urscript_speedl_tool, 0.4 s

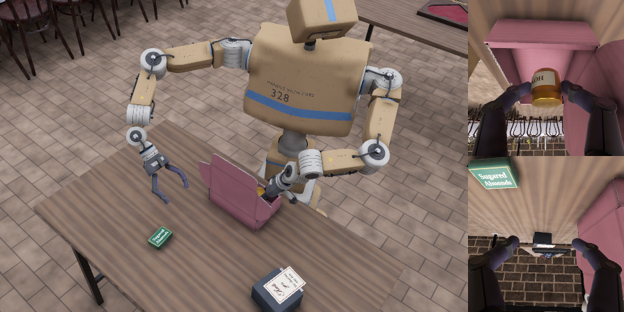R -168 1124 944, 57 67 -48, 65 0 76, 77, tips 0 -47 146, 0 46 147. L 135 1168 972, -42 86 30, -57 1 -82, 38, tips 0 28 145, 0 -27 146. Base. Camera 1282, 2 71 71, 100 -3 0

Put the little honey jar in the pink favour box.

speedl(in_tool([-0.001, 0.000, 0.000, 0.00, 0.00, 0.00]), a=5) # right
rq_move(98) # right
set_thumb([0.000, 0.000, 0.000]) # right
set_index([0.000, 0.000, 0.000]) # right
speedl(in_tool([0.012, -0.009, 0.137, 0.07, -0.02, 0.14]), a=5) # left
rq_move(208) # left
set_thumb([0.000, 0.000, 0.000]) # left
set_index([0.000, 0.000, 0.000]) # left
set_base([0.000, 0.000, 0.000])
